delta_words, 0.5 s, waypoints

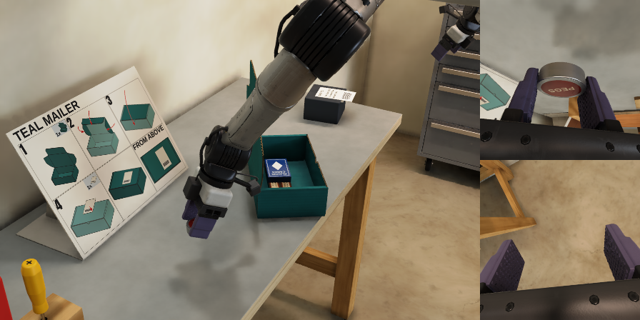R 695 627 1807, -33 87 36, 72 -1 70, 94. L -81 671 897, -37 92 -12, 31 0 -95, 48. Base. Camera 778, 0 50 86, 100 -1 0

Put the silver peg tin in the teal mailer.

R right 0 L right 199 up 5 away 36 ccw 22 close 10 B500500500
